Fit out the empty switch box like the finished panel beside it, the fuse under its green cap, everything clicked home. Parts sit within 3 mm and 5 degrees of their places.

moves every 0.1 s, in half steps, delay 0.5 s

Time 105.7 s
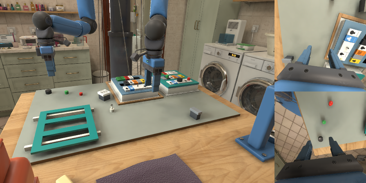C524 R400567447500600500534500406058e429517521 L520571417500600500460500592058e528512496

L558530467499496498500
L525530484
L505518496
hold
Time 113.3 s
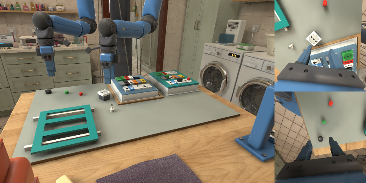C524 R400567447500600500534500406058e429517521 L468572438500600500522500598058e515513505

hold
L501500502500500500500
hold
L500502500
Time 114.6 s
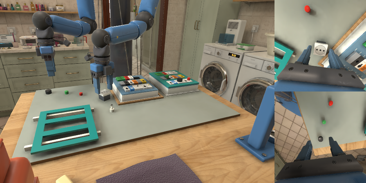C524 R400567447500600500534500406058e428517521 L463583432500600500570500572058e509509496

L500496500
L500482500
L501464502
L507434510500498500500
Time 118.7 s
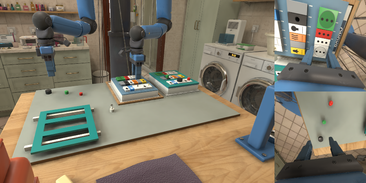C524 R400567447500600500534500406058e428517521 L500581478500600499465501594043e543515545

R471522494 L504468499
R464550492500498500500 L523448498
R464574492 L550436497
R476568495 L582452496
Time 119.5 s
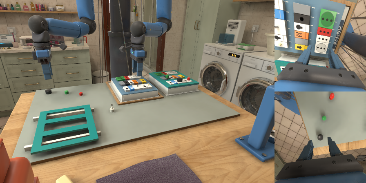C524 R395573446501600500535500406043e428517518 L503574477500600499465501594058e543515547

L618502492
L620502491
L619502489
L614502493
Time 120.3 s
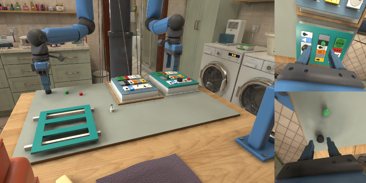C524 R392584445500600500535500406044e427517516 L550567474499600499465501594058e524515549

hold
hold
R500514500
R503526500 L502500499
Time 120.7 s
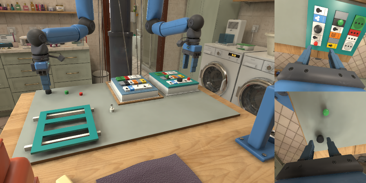C524 R392584445500600500535500406044e427517516 L571567472499600499465501594058e525517537

R503530500
R502528499500500500471
R500516500
R500504500
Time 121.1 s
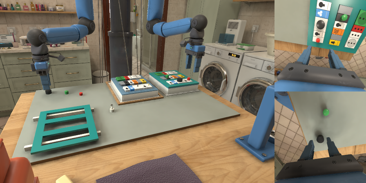C524 R392584445500600500535500406044e427517516 L574567472500600499465501594058e526517536

R500500500
hold
hold
R500496500
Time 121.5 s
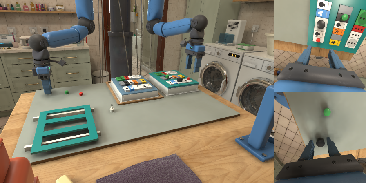C524 R392591445500600500535500406044e427517516 L574567472500600499465501594058e526517536

R500484500
R501466502
R513440500
R532420499
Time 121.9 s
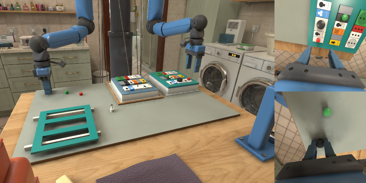C524 R392591445500600500535500406027e427517516 L574567472500600499465501594058e526517536

R566434498
R598460497
R615482497
R619494496
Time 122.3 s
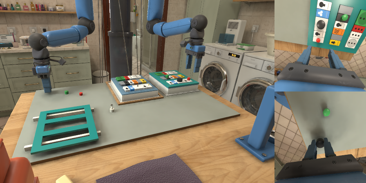C524 R392587445500600500535500406027e427517516 L574567472500600499465501594058e526517536

R619500496
R619502496
R619502496
R620502498
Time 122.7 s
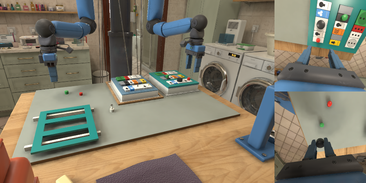C524 R406574444499600500535500406027e428517521 L574567472500600499465501594058e526517536

R622500497
R622500497
R621500495
R621500495
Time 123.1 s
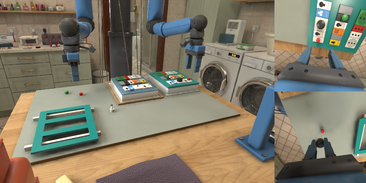C524 R432573443499600500535500406027e424517523 L574567472500600499465501594058e526517536

R621500495
R619502496
R615502497
R603502498
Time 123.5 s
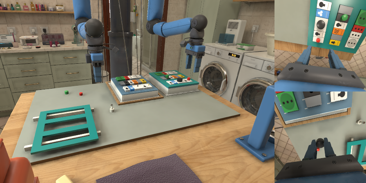C524 R458573442499600500535500406027e424517515 L574567472500600499465501594058e526517536

R576506498
R546508498
R520504500
R504500499
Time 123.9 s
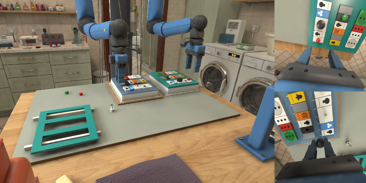C524 R484573441499600500535500406027e433516503 L574567472500600499465501594058e526517536

hold
hold
R501502502
R501504502
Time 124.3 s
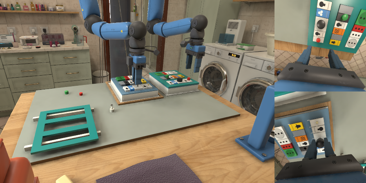C524 R501574441500600500535500406027e443514496 L574567472500600499465501594058e526517536

R500512503
R498518501
R498520501
R500518500
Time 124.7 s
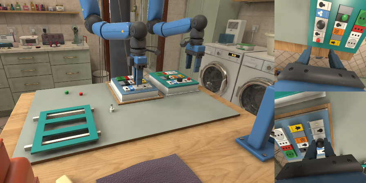C524 R502574441500600500535500406027e444514495 L574567472500600499465501594058e526517536

R500518500
R498522501
hold
hold
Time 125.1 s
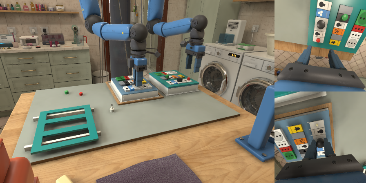C524 R502577441500600500535500406027e444514495 L574567472500600499465501594058e526517536

hold
hold
R498512501
R498502501502500499517
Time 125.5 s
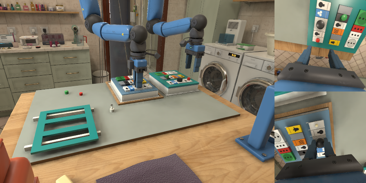C524 R502578441500600499535499406027e444514495 L574567472500600499465501594058e526517536

R498500501
hold
R500500500500500500500
hold
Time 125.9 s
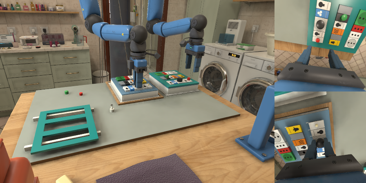C524 R502578441500600499535499406027e444514495 L574567472500600499465501594058e526517536

R500498500
R500496500
R500486500
R495474494500500500480
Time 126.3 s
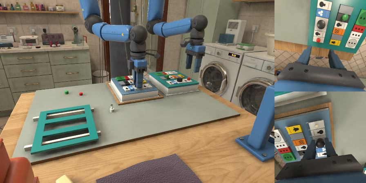C524 R502578441500600500535500406039e443514495 L574567472500600499465501594058e526517536

R477470469
R456472441
R443482420
R436496410
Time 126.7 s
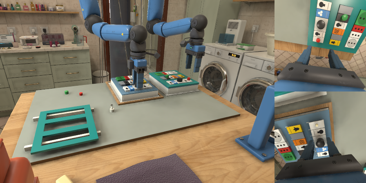C524 R502578441500600500535500406044e444514495 L574567472500600499465501594058e526517536

R434502407
R435506409
R442520419
R451534434
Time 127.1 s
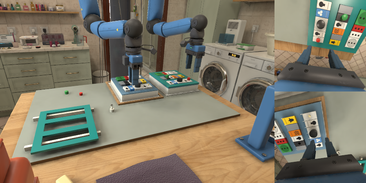C524 R495571432501600500535500406027e443514493 L574567472500600499465501594058e526517536

R471536461
R492530486
R499518498
hold
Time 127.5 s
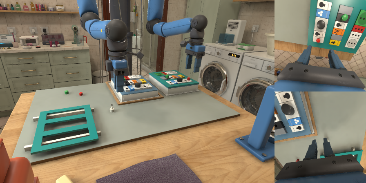C524 R481573412501600501535500406024e442511483 L574567472500600499465501594058e526517536

hold
hold
R501510502
R503522500
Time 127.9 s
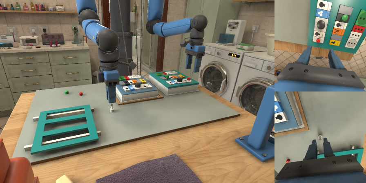C524 R476580404501600501535500406024e442508476 L574567472500600499465501594058e526517536

R503526500
R500522500500500500476
R500514500
R500504500
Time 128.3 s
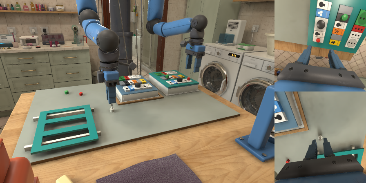C524 R476580405500600500535500406024e442508476 L574567472500600499465501594058e526517536

hold
hold
hold
R498498501
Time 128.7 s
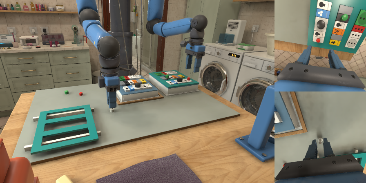C524 R476586405500600500535500406024e443507475 L574567472500600499465501594058e526517536

R500486500
R501468502
R502440506
R504420519
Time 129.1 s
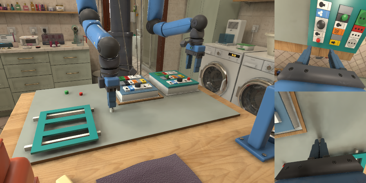C524 R476586405500600500535500406007e443507474 L574567472500600499465501594058e526517536

R512432553
R520456587
R524480607
R526494613
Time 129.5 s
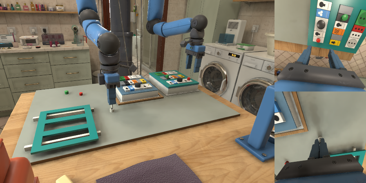C524 R476581405500600500535500406007e442508476 L574567472500600499465501594058e526517536

R527500614
R528504611
R525508604
R522512593
